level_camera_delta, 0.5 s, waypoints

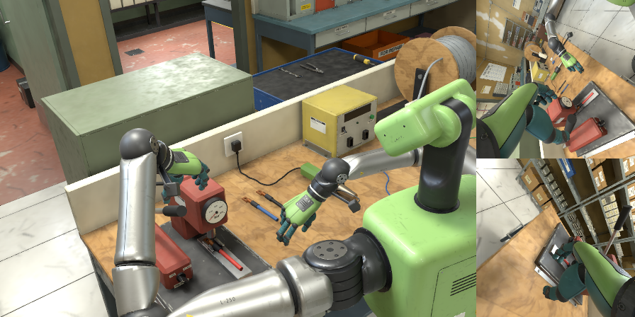R 85 905 1081, -20 94 27, -80 0 -60, 60, tips 15 9 124, 24 84 125, 6 84 125, -10 40 66, -22 39 60. L -176 629 926, -23 92 33, -82 0 -57, 73, tips 15 -3 125, 21 -91 125, 4 -91 125, -13 -91 122, -27 -93 108. Camera 1055, -4 51 86, 100 8 0

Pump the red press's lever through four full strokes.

done
